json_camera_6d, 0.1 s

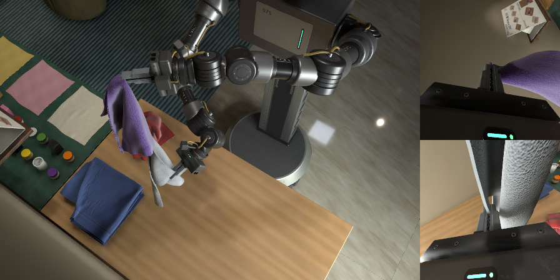R -138 131 1488, -71 66 24, -55 -74 39, 3. L -210 -159 1020, -99 8 8, 12 63 77, 3. Base. Camera 2482, -3 -45 -89
{"right": {"position": [-0.138, 0.131, 1.488], "rotation": [-0.438, -0.147, -0.887, -0.547, -0.740, 0.392], "gripper": 0.003}, "left": {"position": [-0.210, -0.159, 1.020], "rotation": [-0.013, -0.771, 0.636, 0.117, 0.631, 0.767], "gripper": 0.003}, "base": [0.000, 0.000, 0.000]}

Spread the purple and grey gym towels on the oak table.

{"right": {"position": [-0.138, 0.131, 1.488], "rotation": [-0.438, -0.148, -0.886, -0.546, -0.740, 0.393], "gripper": 0.000}, "left": {"position": [-0.210, -0.159, 1.020], "rotation": [-0.013, -0.771, 0.637, 0.118, 0.632, 0.766], "gripper": 0.000}, "base": [0.000, 0.000, 0.000]}
